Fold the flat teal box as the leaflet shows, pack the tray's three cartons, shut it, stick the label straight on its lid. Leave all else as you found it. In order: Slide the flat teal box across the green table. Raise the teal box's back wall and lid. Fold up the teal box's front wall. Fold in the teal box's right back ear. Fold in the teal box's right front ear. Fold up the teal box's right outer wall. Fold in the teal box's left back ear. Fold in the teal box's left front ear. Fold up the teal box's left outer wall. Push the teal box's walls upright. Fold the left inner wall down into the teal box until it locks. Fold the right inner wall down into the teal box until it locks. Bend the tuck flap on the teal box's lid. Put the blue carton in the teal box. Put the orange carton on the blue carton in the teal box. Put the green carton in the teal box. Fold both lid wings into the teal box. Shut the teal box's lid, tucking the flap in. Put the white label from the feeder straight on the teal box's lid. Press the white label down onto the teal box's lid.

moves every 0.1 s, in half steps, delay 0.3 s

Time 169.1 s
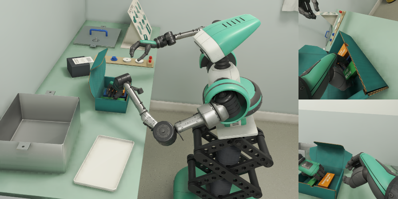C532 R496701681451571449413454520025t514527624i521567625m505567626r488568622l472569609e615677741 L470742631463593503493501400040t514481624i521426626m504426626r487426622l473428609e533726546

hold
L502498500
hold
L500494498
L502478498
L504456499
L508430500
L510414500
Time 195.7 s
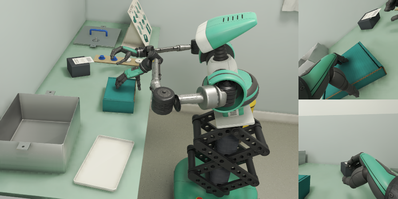C532 R463722713433553447429432521029t515525625i521569625m504569625r487570621l473571610e591714760 L489729646488599500599512500096t515511623i520401626m504394625r487394621l472397603e528695562

R453496539531492520500
R453496539531492520500
R448502534530494518500 Li499500500
R442510527528494517500e438524460 Li500501500
R443524512519496512500e439526456
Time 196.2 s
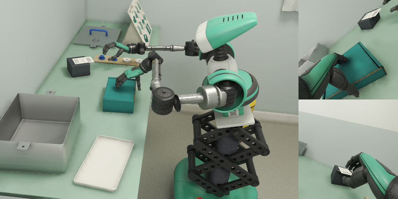C532 R451721724427554458443418494029t515525625i521569625m504569625r487570621l473571610e581718756 L489729646488599500599512500096t515511623i521395624m504395625r487394621l472397603e528695562

R452532496509498506500e450522459 Lm500509501
R469524490502500502500
R488512492 Lm501509502
hold
hold
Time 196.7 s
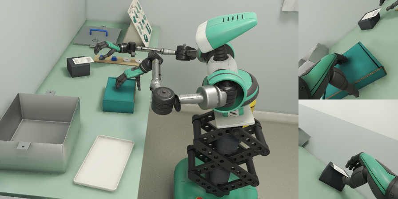C532 R437726727423553464452415477029t515525625i521569625m504569625r487570621l473571610e567723746 L489729646488599500599512500096t515511623i521396624m504395625r487394621l472397603e528695562

R498500500
R491504498 L502510500
R486506493
R478508490
R473510487
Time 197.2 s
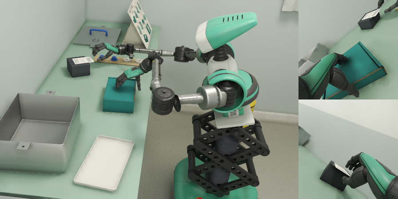C532 R437726726423553464452415478029t515525625i521569625m504569625r487570621l473571610e567723745 L489729646488599500599512500096t515511623i521396624m504395625r487394621l472397603e528695562

R471508488
R473506487 Lm500510501
R479504490
R486502493
R491500498 Lm500510502
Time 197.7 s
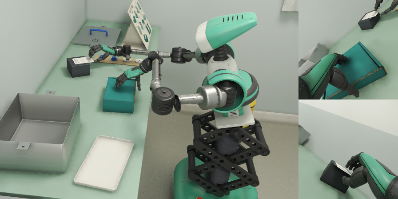C532 R430729724423553464452415478029t515525625i521569625m504569625r487570621l473571610e560723740 L489729646488599500599512500096t515511623i521396624m504395625r487394621l472397603e528695562

hold
R500500500
hold
Rt500504500i500498500m500497500r500498500l500498500
Rt500507500i500495500m500495500r500495500l500496500
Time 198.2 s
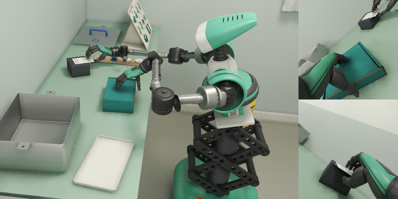C532 R428729722423553464452415478029t515525625i521569625m504570625r487570621l473571610e558722738 L489729646488599500599512500096t515511623i521396624m504395625r487394621l472397603e528695562

Rm500495500l500496500
Rt500506500i500495500m500494500r500495500l500495500
Rt500505500i500495500m500494500r500495500l500495500
Rt500505500i500495500m500494500r500495500l500494500
Rt500506500i500495500m500494500r500495500l500494500
Rt500506500i500495500m500494500r500495500l500494500 Lm500511501
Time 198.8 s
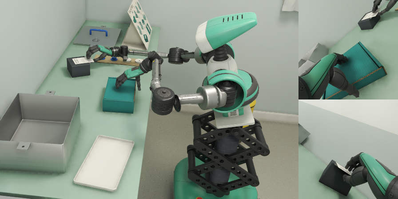C532 R428729722423553464452415478015t515533625i521563625m504563626r487564621l473566610e558722738 L489729646487599500599513500096t515511623i521396624m504395625r487394621l472397603e528695562

Rt500506500i500495500m500494500r500495500l500494499
Rt500506499i500494500m500499499r500495500l500494499
Ri500498499m500497498r500493500l500494500
Rt501509497i499496498m500495497
Rt501512496i499494497m500494498r500498499
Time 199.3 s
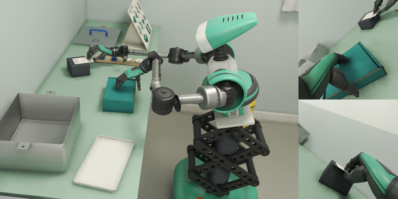C532 R428728723423553464452415478003t515539625i521557626m504557627r487556622l473556609e558722738 L489729646488599500599512500096t515511623i521396624m504396625r487394621l472397603e528695562

Rt502513495i499493497r501496498 Lm500509502
hold
Rt502510496m501494497r501497499 Lm500508502
hold
Ri500494498
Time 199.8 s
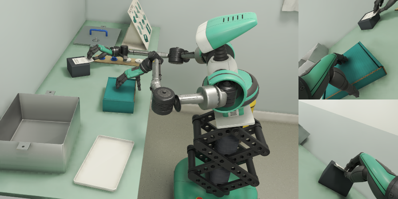C532 R428728722423553464452415478000t515543624i521556625m504556626r487554622l473552609e558722738 L490729646488599500599512500096t515511623i521396624m504397625r487394621l472397603e528695562

Rm500495498
R500504500 L500508500m500507501
R500498500 L500500500
R502488502 L500490500
R505472503 L500472500m500506501
R511456504 L497456497502504498500m500499500
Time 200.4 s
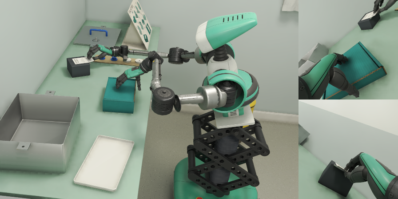C532 R428728722423553464452415478000t515542624i521555625m504556626r487554622l473552609e558722738 L490729646488599500599512500096t515511623i521396624m504398626r487394621l472397603e528695562

R518444508 L493450479500520498500m500494499
R522442508 L487454458497536497500m500493499
R524440509t501508498 L479466441495552495500e534492417
R530438506 L475478432494560493500e541498414
R541442489500504500500 L477484429496564493500
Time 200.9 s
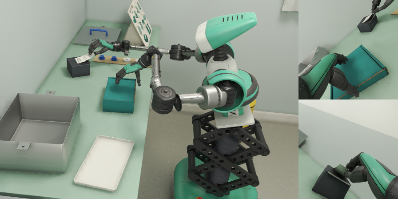C532 R431717724423553464452415478000t515543624i521555625m504554625r488551621l473552609e561717744 L488719642491600500599509486096t515511623i521396624m504398626r487395621l472397603e530692556

R550452467500506500500 L477486429496564493500
R554472437500510502500 L477486429495564495500
R554488417498512502500 L475486432495564495500
R555498404498514502500 L475488432494564493500
R555498404498514502500 L478486433494562493500
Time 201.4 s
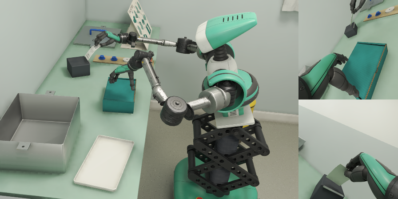C532 R442704718421553468451415480000t515544624i521555625m504554625r488551621l473552609e572709755 L482714624497600499576501435096t515511623i521396624m504396625r487395621l472397603e540693538

R556500406500514502500 L482490445495552495500
R556500408500514502500 L488492462497538497500
R556500408500516502500e484494493 L494496481498520498500
R554500407498516502500e473502487
R554496407500514502500t500508497i500493498e461508478
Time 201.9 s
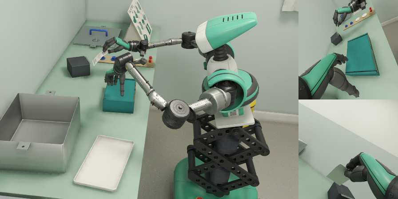C532 R456703694416550479451414487000t515544624i521555625m504554625r488551621l473552609e577703758 L477711609502600496536496407096t515511623i521396624m504396625r487395621l472397603e540694537

R554498409500514502500e453514469 L500500500500500500500
R554496409500514502500e442518459 L500500500
R554498407498514502500e434522449
R554500407500516502500e429524435
R551498412500516502500e429524425
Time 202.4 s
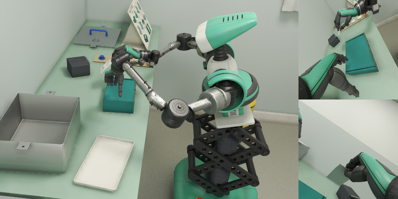C532 R470703670413548490452412494000t515543624i521555625m504554625r488551621l473552609e566705751 L477711608502600496533495406096t515511623i521396624m504396625r487395621l472397603e540694538

R545512425500514502500e441526427
R537530441500510500500e458530439
R522534467e480524465
R508532490e498516488
R502520502
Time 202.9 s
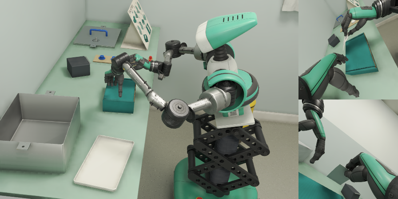C532 R483706649412547501453412500000t515543624i521555625m504554625r488551621l473552609e550712734 L477711608502600496533495406096t515511623i521396624m504396625r487395621l472397603e540694538

hold
hold
hold
hold
hold
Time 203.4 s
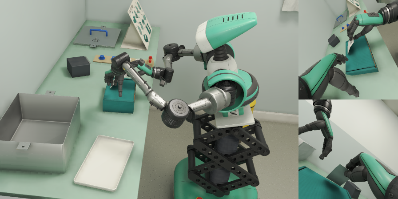C532 R484710648412547501453412500000t515543624i521555625m504554625r488551621l473552609e550714732 L477711608502600496533495406096t515511623i521396624m504396625r487395621l472397603e540694538

R498506498
R495516497
R497524497 L500502510
R502528500 L501508524
R508532500 L502512540
R513530501e504510499 L503514551e484498522
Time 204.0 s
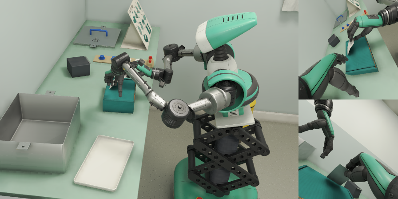C532 R483713647412547501453412500000t515543624i521555625m504554625r488551621l473552609e550716732 L477711609502600496533495406096t515511623i521396624m504396625r487395621l472397603e540694538

R516528501e504510499 L502514547
R516528501e506512499 L501510535
R514524499e506510499 L502504518
R510516500 L501500506500500500500
R506508499
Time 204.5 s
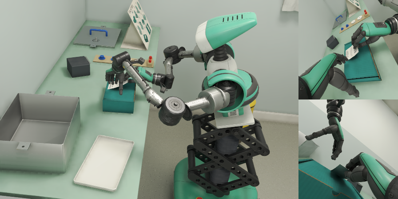C532 R486721647412547501453412500000t515543624i521555625m504554625r488551621l473552609e552719732 L477715619502600495533495406096t515511623i521396624m504396625r487395621l472397603e537695543

hold
hold
hold
Rt499507497i499493497m500497499 L502504520
L501512545
